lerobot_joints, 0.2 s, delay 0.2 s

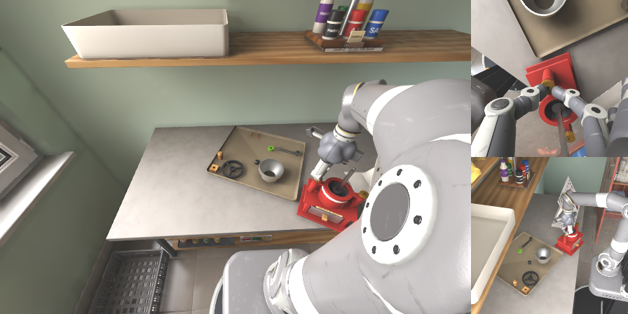R joints 31 -10 3 122 -23 81 0, 371 -164 1023, 0 0 -100, 62 -78 0, 6, tips 0 -15 175, 30 117 164, 0 14 177, -30 115 165. Torso joints 635. Base. Camera 20 154 1504, 68 -3 -73, -4 -100 0
{"j1.pos": 30.7, "j2.pos": -10.1, "j3.pos": 2.6, "j4.pos": 121.8, "j5.pos": -22.6, "j6.pos": 80.6, "j7.pos": 0.1, "grip.pos": 4, "thumb_x.pos": 0.0, "thumb_y.pos": -15.4, "thumb_z.pos": 175.3, "index_x.pos": 30.3, "index_y.pos": 116.7, "index_z.pos": 163.7, "middle_x.pos": 0.0, "middle_y.pos": 13.8, "middle_z.pos": 177.3, "ring_x.pos": -30.3, "ring_y.pos": 114.5, "ring_z.pos": 165.0, "t1.pos": 634.9, "forward.pos": 0.0, "left.pos": 0.0, "turn_left.pos": 0.0}

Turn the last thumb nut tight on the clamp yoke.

{"j1.pos": 25.4, "j2.pos": -10.1, "j3.pos": -2.2, "j4.pos": 121.6, "j5.pos": -23.5, "j6.pos": 80.9, "j7.pos": -44.6, "grip.pos": 9, "thumb_x.pos": 0.0, "thumb_y.pos": -20.3, "thumb_z.pos": 176.0, "index_x.pos": 30.3, "index_y.pos": 124.4, "index_z.pos": 156.8, "middle_x.pos": 0.0, "middle_y.pos": 17.7, "middle_z.pos": 178.1, "ring_x.pos": -30.3, "ring_y.pos": 124.4, "ring_z.pos": 156.8, "t1.pos": 635.0, "forward.pos": 0.0, "left.pos": 0.0, "turn_left.pos": 0.0}
